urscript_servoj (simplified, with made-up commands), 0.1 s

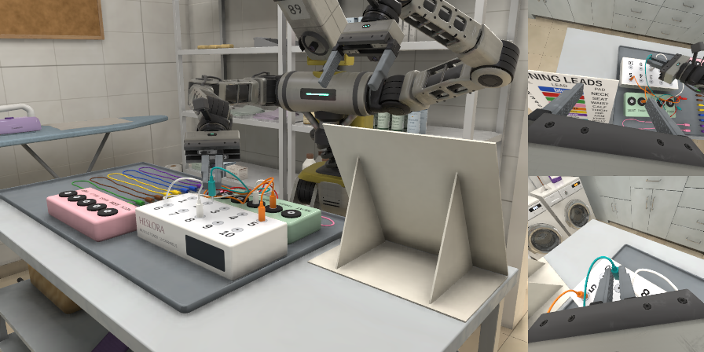R joints 92 6 -96 58 -105 31 24, 679 90 157, 65 53 -54, 63 -78 0, 12. L joints 123 62 -87 99 -85 84 25, 503 283 339, 60 -16 -79, -25 -97 0, 110. Torso joints 373. Base. Camera 1294 659 388, -78 -57 -26, -58 81 -2
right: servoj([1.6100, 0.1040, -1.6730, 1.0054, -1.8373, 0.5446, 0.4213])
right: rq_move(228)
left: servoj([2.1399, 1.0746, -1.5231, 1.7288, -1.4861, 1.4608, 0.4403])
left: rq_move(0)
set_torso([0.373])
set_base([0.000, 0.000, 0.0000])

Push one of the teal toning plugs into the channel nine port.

right: servoj([1.5511, 0.1100, -1.7171, 1.0466, -2.1210, 0.4449, 0.6910])
right: rq_move(254)
set_base([0.000, 0.000, 0.0001])
